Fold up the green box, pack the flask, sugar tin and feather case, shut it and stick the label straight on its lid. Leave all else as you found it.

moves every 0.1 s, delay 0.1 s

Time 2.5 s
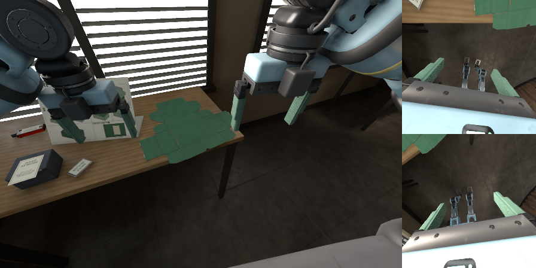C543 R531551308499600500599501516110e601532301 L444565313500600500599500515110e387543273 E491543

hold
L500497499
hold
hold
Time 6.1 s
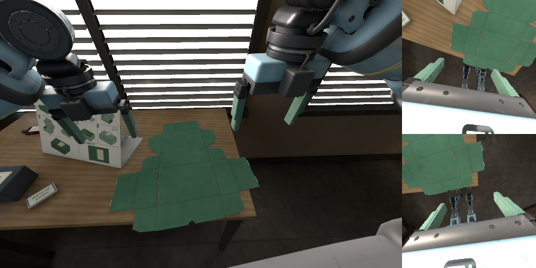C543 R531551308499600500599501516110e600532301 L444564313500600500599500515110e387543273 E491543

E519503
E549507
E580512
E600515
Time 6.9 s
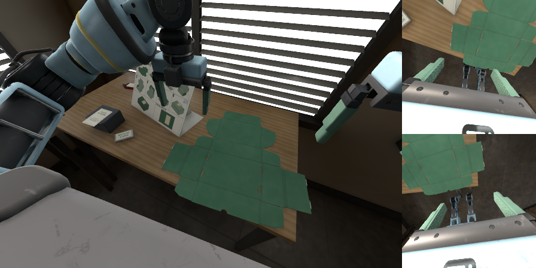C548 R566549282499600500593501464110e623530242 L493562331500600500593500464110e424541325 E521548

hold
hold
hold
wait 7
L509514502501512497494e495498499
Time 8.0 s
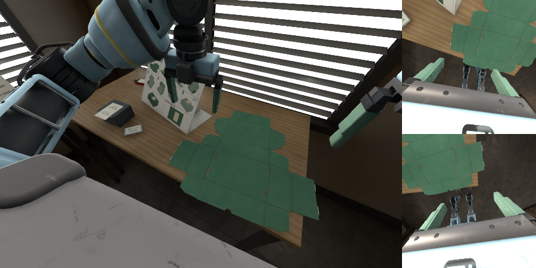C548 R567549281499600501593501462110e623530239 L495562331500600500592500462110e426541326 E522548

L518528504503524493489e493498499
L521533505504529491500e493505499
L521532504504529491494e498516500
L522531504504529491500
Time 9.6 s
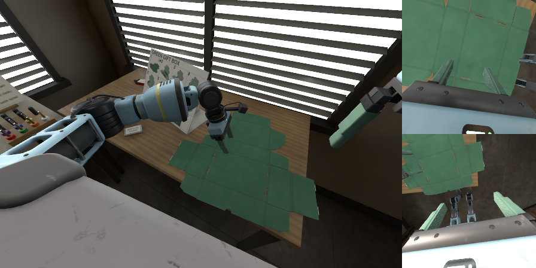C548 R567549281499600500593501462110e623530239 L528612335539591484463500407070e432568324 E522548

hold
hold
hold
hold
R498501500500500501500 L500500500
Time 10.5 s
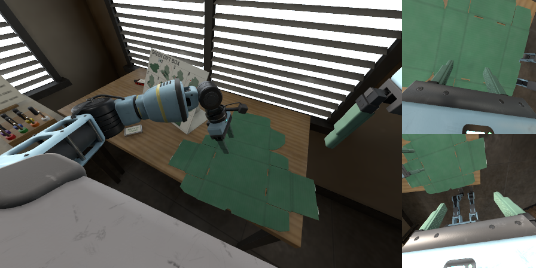C548 R564550281493600500591506460110e623531240 L528612336539591484463500407070e432568324 E522548

R484504499498504510500e502501497
R482504499497505511500
R479504499496507513500
R476504498495508515500e502508499
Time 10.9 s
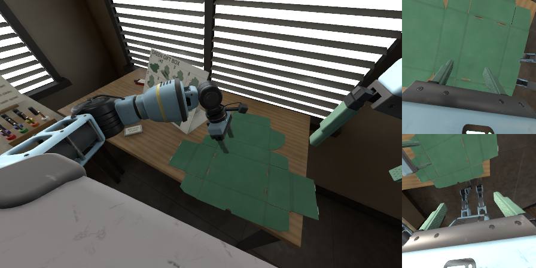C548 R556552280476597496585519452110e624534239 L528612336539591484463500407070e432568324 E522548

R474501498495509516500e503506497
R472499498493510517500e502506498
R471498498491512518500e502510499
R470495499489513520500e503512498
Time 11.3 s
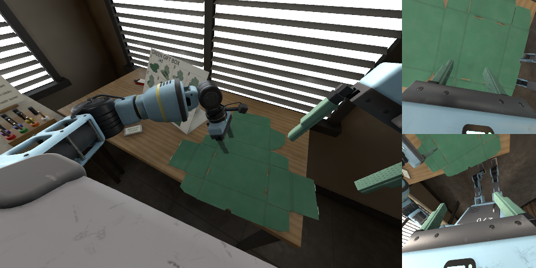C548 R544552279452587492570533436110e625536239 L528612336540591484463500407070e432568324 E522548

R469491500488514521500e503510497
R470487501486515522500e503509496
R471484502483516523500e503511496
R473482505481517524500e503513496
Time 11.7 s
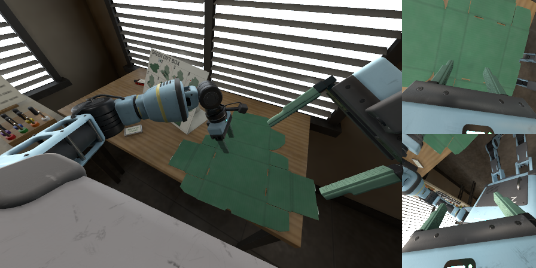C548 R533547280427568490545536418110e626540238 L528612336539591484463500407070e432568324 E522548

R476478508479518524500e502513497
R480475512476518524500e502514497
R485474517474518525500e502512496
R490474522472519526500
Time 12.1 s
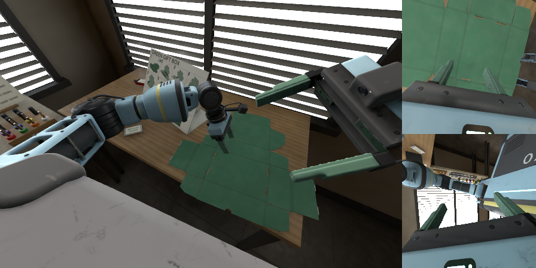C548 R522536285404529496507509401110e627546236 L528612336540591484463500407070e432568324 E522548

R496476526470519526500 L500501500
R502478530468519526500
R508481535467519526500
R515487538466519527500
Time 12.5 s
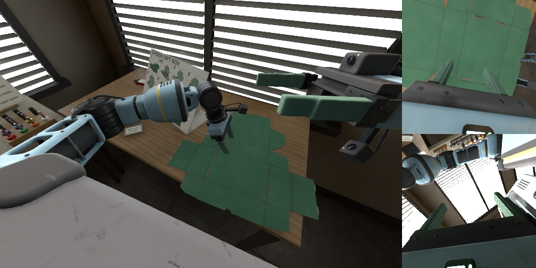C548 R523526298402494520485459410110e628553234 L528612336539591484463500407070e432568324 E522548

R520494541465518527500
R524501543464518527500
R527509543464518527500
R526516541465517526500
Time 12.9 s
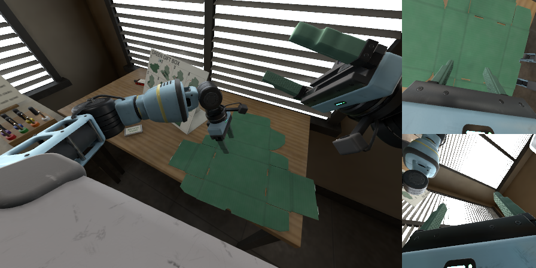C548 R532526315416477549490418444110e628557232 L528612336539591484463500407070e432568324 E522548

R523520538466516525500
R516526535466516522500e496501508
R509531530467514519500e494501512
R501537524467513516500e492499515
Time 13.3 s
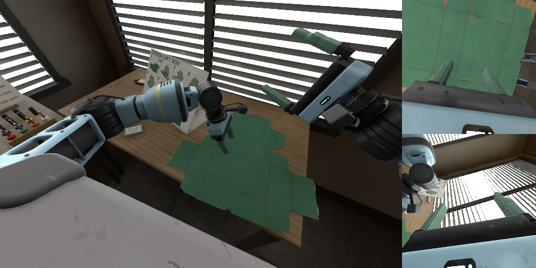C548 R541536331439485578516402493110e627559233 L528612336539591484463500407070e432568324 E522548

R496541518467512512500e491497517
R492545511467510509500e490495518
R491550503467509506500e490495517
R490551495467509503500
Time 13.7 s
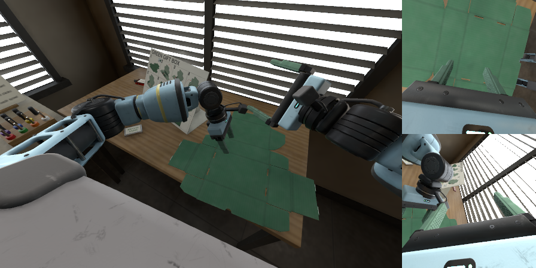C548 R538558337454522586537417541110e623558241 L528612336539591484463500407070e432568324 E522548

R490551488468508500500
R490548481469507498500
R492546475470506496500
R494543470471505495500
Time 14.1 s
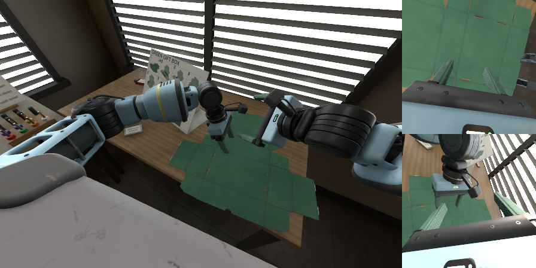C548 R534577330463557573541440568110e619556247 L528612336539591484463500407070e432568324 E522548

R496537467473505493500
R498532465475504492500
R499527464477502492500
R501523465478501491500
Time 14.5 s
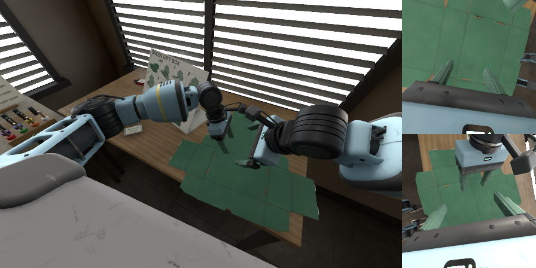C548 R533594313476587543541469586110e614553253 L528612336539591484463500407070e432568324 E522548

R503518467480501491500
R503514468483501491500
R504510471485501492500
R505507474486500493500
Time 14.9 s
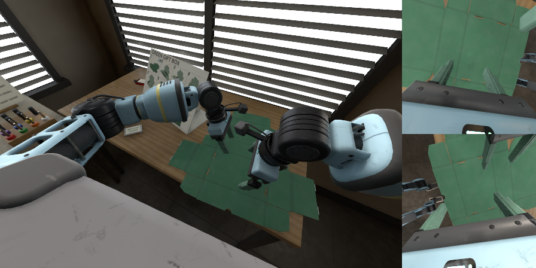C548 R534600299489598519539487591110e611551256 L528612336539591484463500407070e432568324 E522548

R505506478488499493500
R504504482490499494500
R503502485492500495500
R503501489495500496500
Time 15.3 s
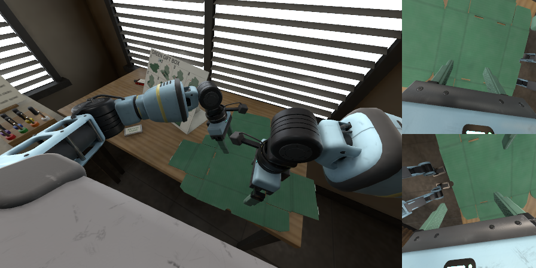C548 R536602291498600503538498592110e609550258 L528612336539591484463500407070e432568324 E522548

R502501493497500498500
R501500496498500499500
hold
hold
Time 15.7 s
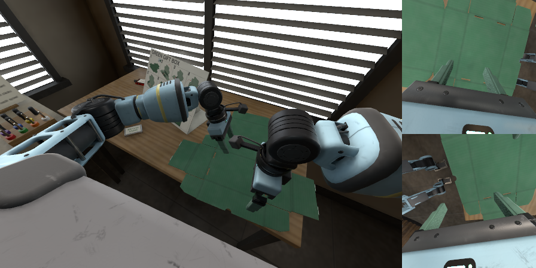C548 R537602289500600500538500593110e608550259 L528612336539591484463500407070e432568324 E522548

R500520501
R500539501
R500547500
R500542500
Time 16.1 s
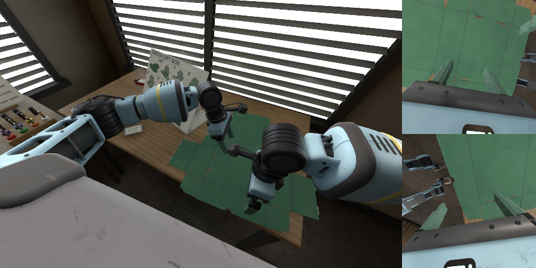C548 R537616289500600500538500592110e608557258 L528612336539591484463500407070e432568324 E522548

R500526499
R500508500
hold
hold
R501507500 L505514498
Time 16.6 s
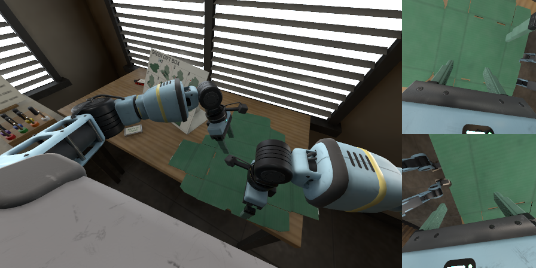C548 R537622289500600500538500593110e608561258 L528612336539591484463500407070e432568324 E522548

R502515500 L510528497
R502518499 L513534496
R502516500 L512532496
R502516499 L509529496
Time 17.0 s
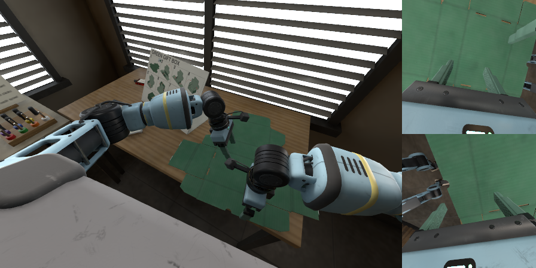C548 R537628289500600500538500593110e607565256 L532623334539591484463500407070e437575322 E522548

R502516500 L507525497e509508497
R501516500 L504521498
R500515500 L502515500
R500509500 L500508500
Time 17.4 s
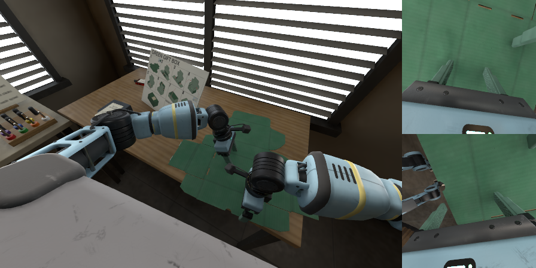C548 R538635289500600500538500592110e607568256 L535633333540590484463500407070e439578321 E522548

L500507500
L500507500500501501500
hold
hold
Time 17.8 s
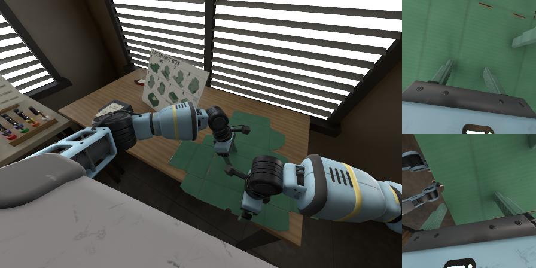C548 R538636289501600502538498592110e607569256 L535633334539590484462500407070e440578321 E522548

R500507500 L500508500
R500508500497499501497 L500509500
R500508501
R500508501497499501497
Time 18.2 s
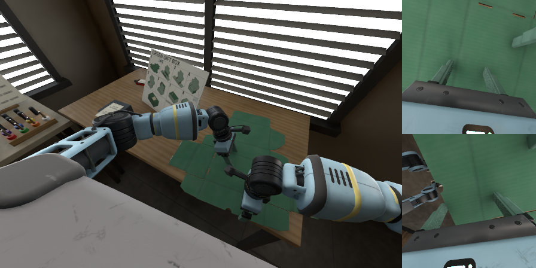C548 R538636290501600503538497592106e607569256 L535633334539590484462500407070e440578321 E522548

R500508501
R501508502496499502497
R501507502494499503500
R501506502492499504500
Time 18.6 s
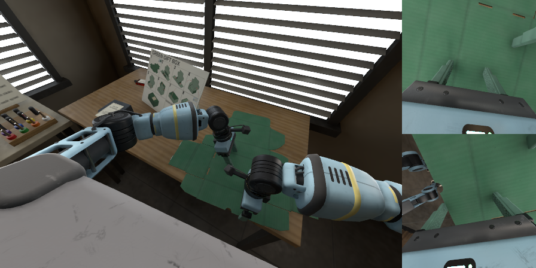C548 R538636290500600501538499592106e607569257 L535633334540590484462500407070e440578321 E522548

R501504503489499504500
R501503503487499505500
R502503504485500506500
R502502504484500507497
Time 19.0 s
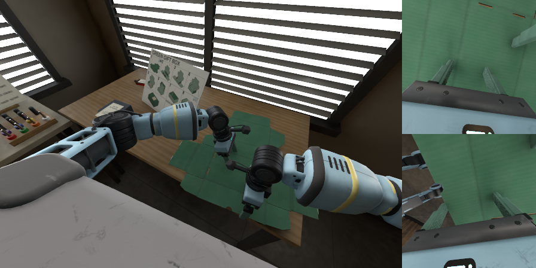C548 R538633290495599487538514592105e606568258 L535633334540590484462500407070e440578322 E522548

R502502505483500508500
R503502505482500508497e492503506
R503502505482500508497
R503503505484500507497
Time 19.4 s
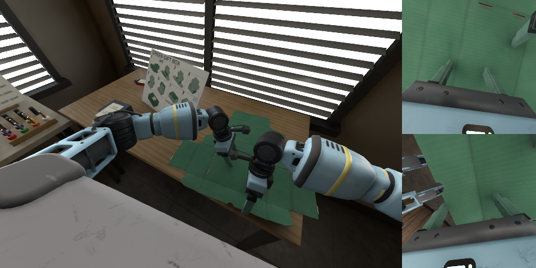C548 R539630291486593465535537586102e604568260 L535633334540590484462500407070e440578321 E522548

R502505504489500505500
R501508502494500503497
R501509502
R501509501498500501497
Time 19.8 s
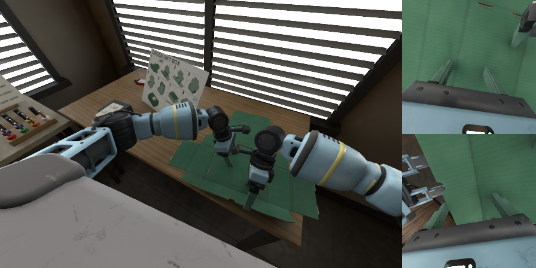C548 R539629292483589458534545582099e602569261 L535633334539590484462500407070e440578321 E522548

hold
R501510501
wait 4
R499504496510500496500
R497498491522500491500
R496494491527499489503
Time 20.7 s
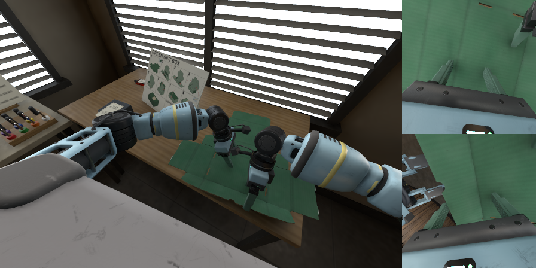C548 R539629291486592464535538585097e604568259 L535633334540590484462500407070e440578321 E522548

R496492493530499488500
R497494494531500488500
R498496495531500488500
R498498497531500488500
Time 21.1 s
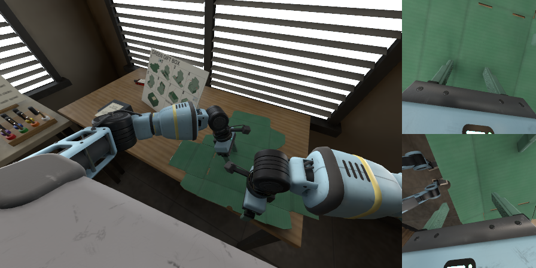C548 R537626287504600509538490592100e608562257 L535633334539590484462500407070e440578321 E522548

R498500498530500488491e481505513
R500500502526500490500
R503499508520500492463
R505492512512499496500
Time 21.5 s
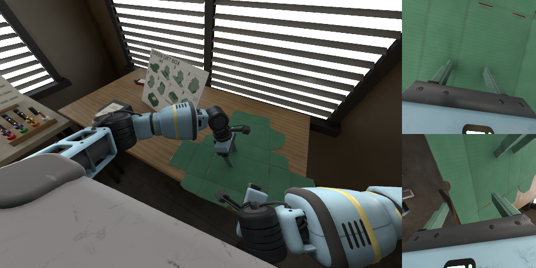C548 R537626287522582554531442575100e600565263 L535633334539590484462500407070e440578321 E522548

R506484515504498501460
R508483519499497505460
R510486524496495509460
R511491527494494511468
